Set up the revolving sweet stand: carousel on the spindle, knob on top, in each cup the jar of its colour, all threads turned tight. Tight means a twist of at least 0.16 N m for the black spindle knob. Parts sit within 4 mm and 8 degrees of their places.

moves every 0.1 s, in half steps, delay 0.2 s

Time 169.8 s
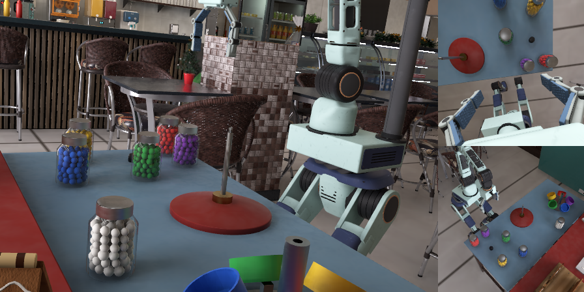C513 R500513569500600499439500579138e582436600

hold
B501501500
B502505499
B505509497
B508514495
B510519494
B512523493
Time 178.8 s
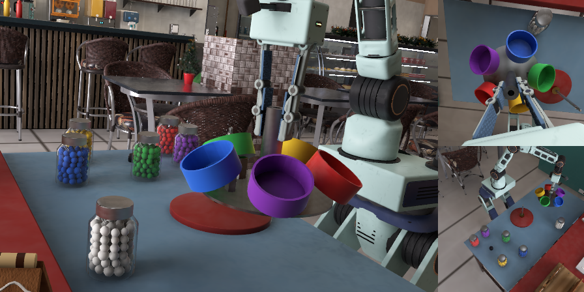C513 R527529433500600499420501561029e573444507

R481448596500482502500
R481454597502482501500
R480460602502482500500
R478468602502482500500
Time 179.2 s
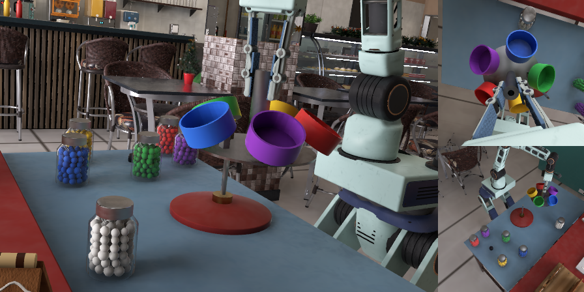C513 R523518451500600499414501550029e581438519

R477476607502482500500
R480484608502482500500
R479496606502482500500
R481506597502484501500
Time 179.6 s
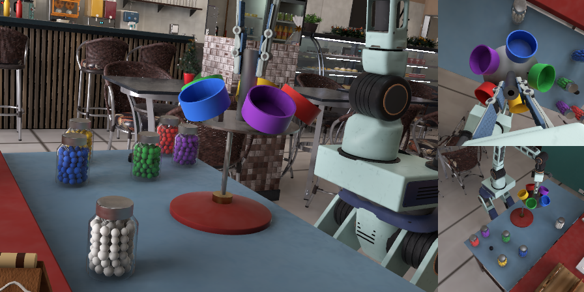C513 R518511477500600499406501535029e590436527

R488522567502490500500
R494532534502494500500
R497524513
hold
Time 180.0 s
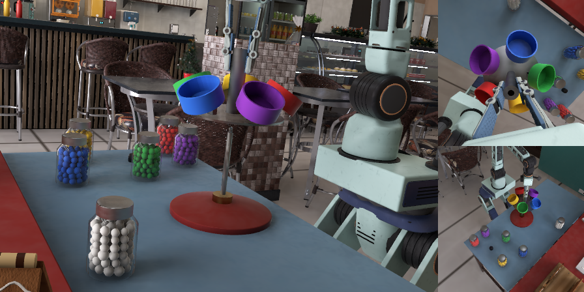C513 R515512496500600500403500525029e594435531

hold
hold
hold
R502498500498500500500
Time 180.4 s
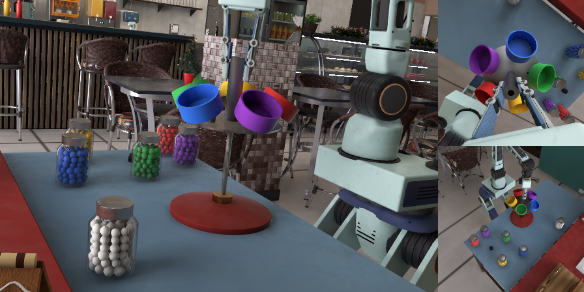C513 R514516499500600500403500523029e594435531

R501504498
R503506497498500500500
R503508497498500500500
R502508500
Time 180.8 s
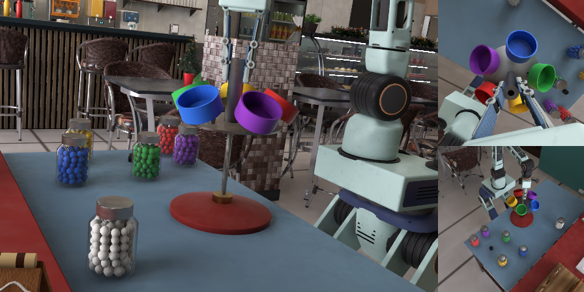C513 R514517498500600499403500523029e595435531

R500506502
R500506500
R500508500500506500500
R500508500500514500500
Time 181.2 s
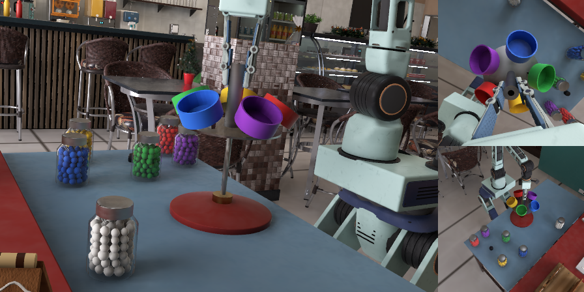C513 R514519498500600498403500523029e595435531

R500508502500520500500
R500504502500526500500
R500500500500528500500
R502498500500530500500
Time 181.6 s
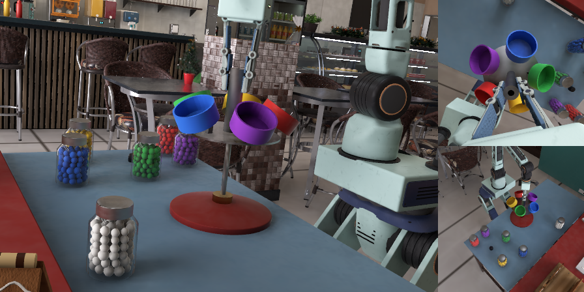C513 R514522498500600499406500534029e594435531

R502500500500532500500
R500500500500534500500
R500500500500532498500
R502498500500518498500
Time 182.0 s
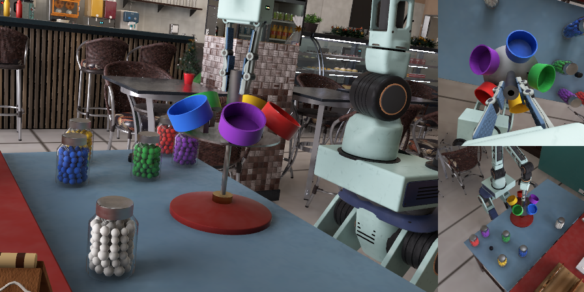C513 R514523498499600499417500556029e595435531

R502496500
hold
hold
R502514500
R502534500
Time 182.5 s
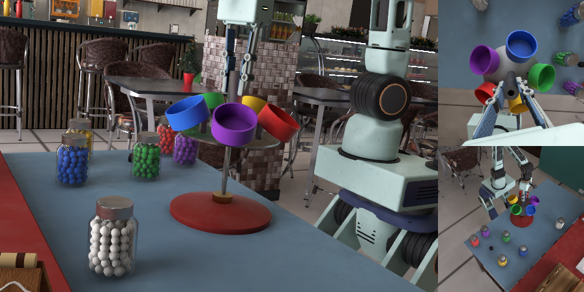C513 R514523498500600499424500566029e594435531

R502556500
R502568500
R502576500
R502576500
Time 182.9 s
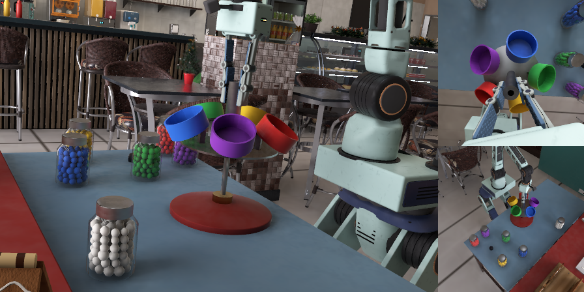C513 R514529498499600499424500565029e592435531

R502572500
R504564499
R503546497
R503530497
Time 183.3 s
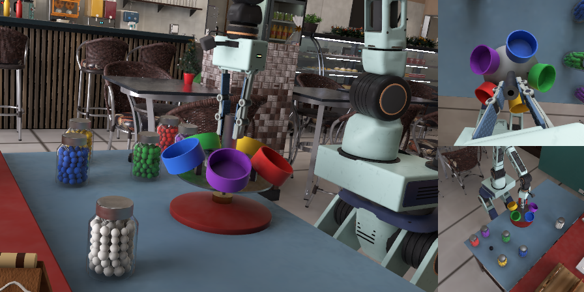C513 R514548498499600499424500566029e586436529

R504514499
hold
hold
hold
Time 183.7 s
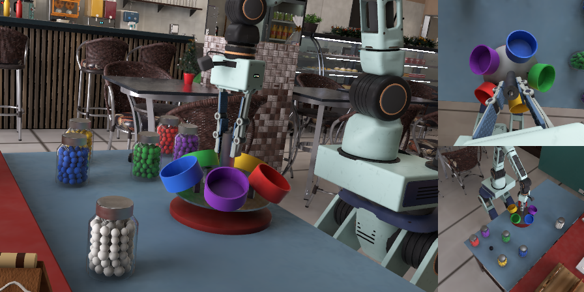C513 R514556498499600499424500566029e582437527

R502496500500500500500
hold
hold
hold
R500496500
hold
hold
hold
R500500500500500500533
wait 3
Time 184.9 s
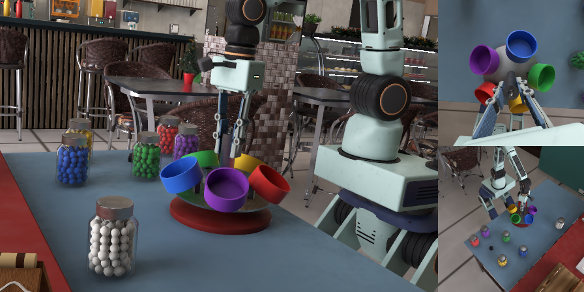C513 R514556498499600499424500566029e582437527

hold
hold
hold
hold
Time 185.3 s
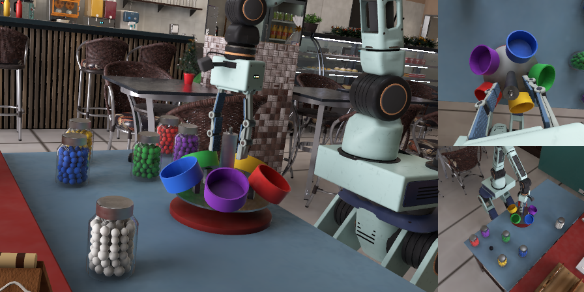C513 R514556498499600499424500566062e582437527

R502474500
R502446500500502500492
R496420507
R483414523
R463438550
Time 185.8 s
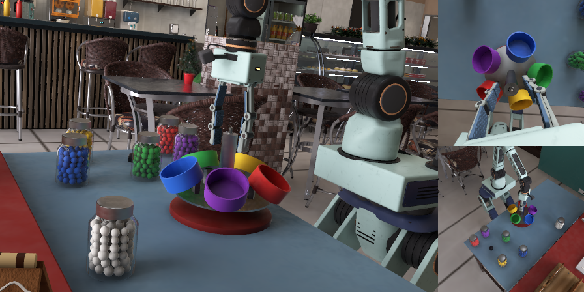C513 R514550498499600499425500566061e585437528

R446468573
R435492586
R434502589
R434508591500502500500
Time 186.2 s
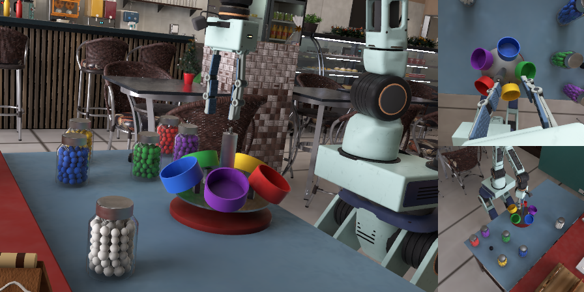C513 R507537508499600499425500566054e587436531

R436512590
R436518590
R439524585
R437530586
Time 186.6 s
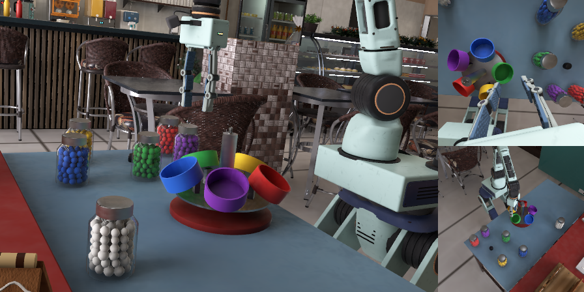C513 R495538526500600498425501567054e575439532

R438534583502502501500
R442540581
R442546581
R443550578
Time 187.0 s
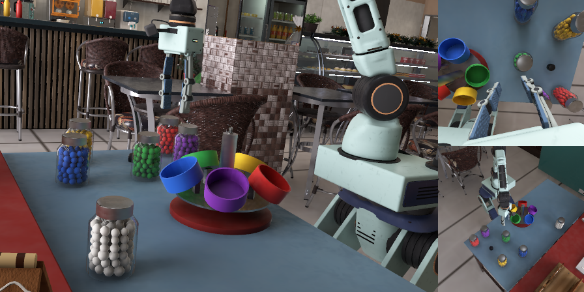C513 R481543545500600498426501567054e561445536

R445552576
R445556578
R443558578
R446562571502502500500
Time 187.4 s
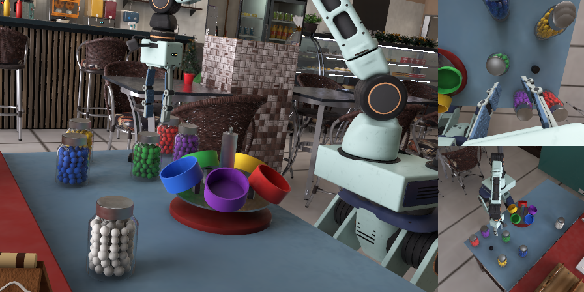C513 R467555564500600499426501567054e546455543

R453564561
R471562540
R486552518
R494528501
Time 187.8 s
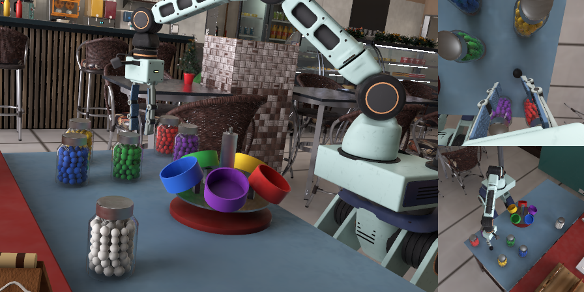C513 R456566579501600499427502568054e532470552

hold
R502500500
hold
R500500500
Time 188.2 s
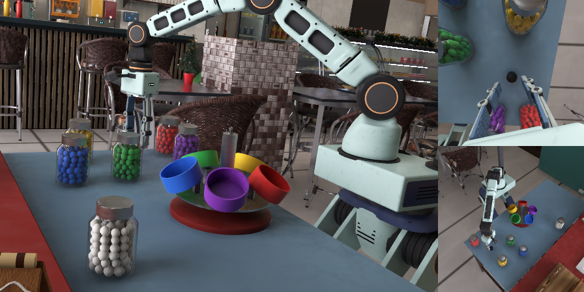C513 R453576583501600499427501568054e529474554

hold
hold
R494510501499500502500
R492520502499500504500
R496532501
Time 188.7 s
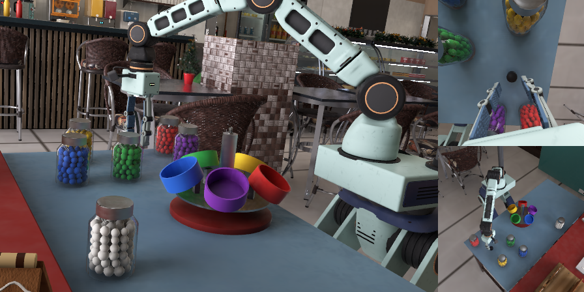C513 R453576583500600500427500568054e530474553

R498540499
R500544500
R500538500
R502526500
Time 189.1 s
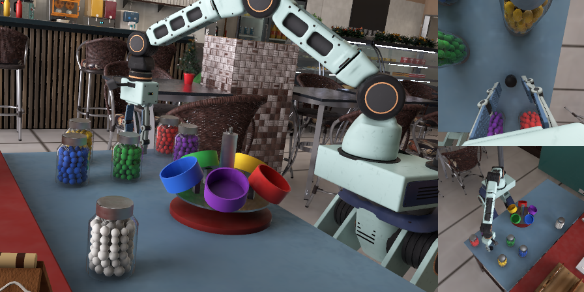C513 R452583583499600499427500568054e528477554

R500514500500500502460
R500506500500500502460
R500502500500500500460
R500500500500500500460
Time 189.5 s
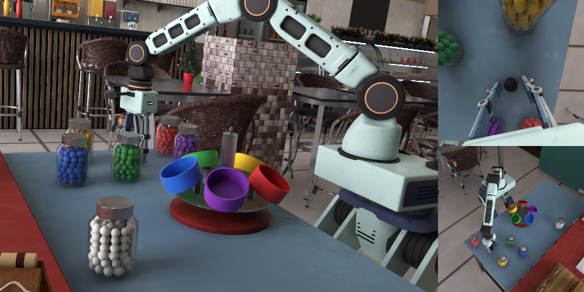C513 R453588583498600499427499568051e527479555

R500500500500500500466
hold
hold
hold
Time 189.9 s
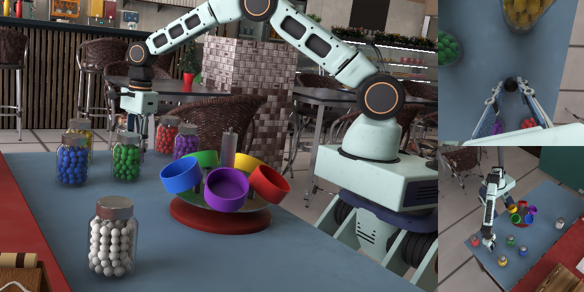C513 R453588583498600499427499568031e527479555

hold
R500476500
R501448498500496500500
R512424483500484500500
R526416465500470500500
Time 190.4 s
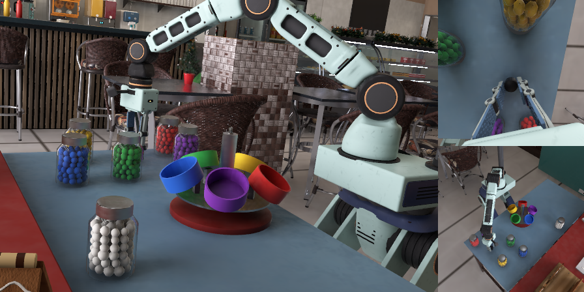C513 R452585583498600499426499568031e527478555

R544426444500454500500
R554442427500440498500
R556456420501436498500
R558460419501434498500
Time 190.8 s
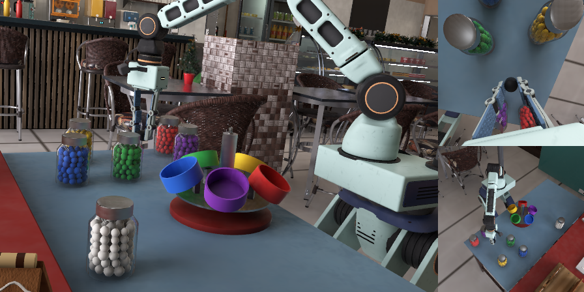C513 R458570576497600499413498550031e536465551

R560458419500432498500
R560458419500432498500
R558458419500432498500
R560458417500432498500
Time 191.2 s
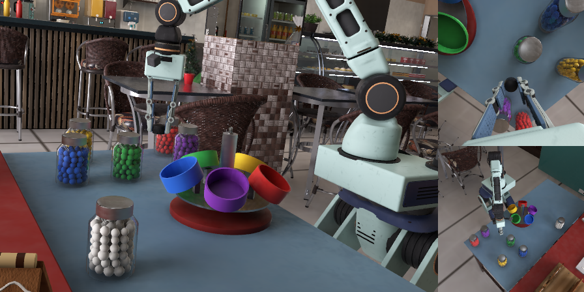C513 R471560558498600500400498502031e550452545

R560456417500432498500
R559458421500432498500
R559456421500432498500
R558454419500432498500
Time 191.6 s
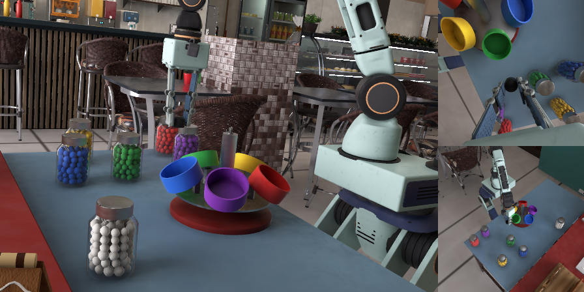C513 R486550538498600500416498446031e564443540

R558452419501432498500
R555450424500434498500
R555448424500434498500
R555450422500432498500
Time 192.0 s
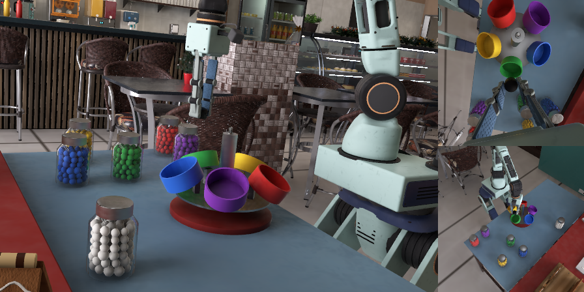C513 R499540520499600500454500411031e578438536

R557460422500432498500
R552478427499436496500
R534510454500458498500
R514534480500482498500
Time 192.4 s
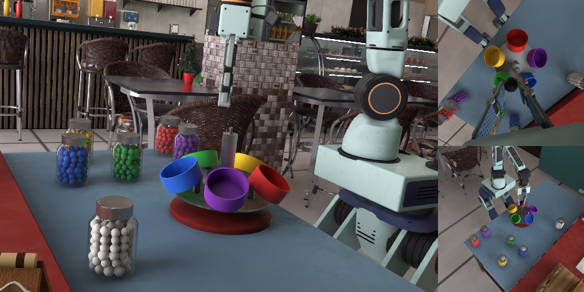C513 R511530503499600500504500400031e590436532

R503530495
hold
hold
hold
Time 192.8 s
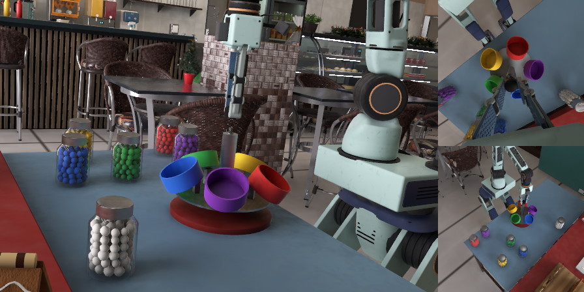C513 R514535499500600500518500402031e590436531

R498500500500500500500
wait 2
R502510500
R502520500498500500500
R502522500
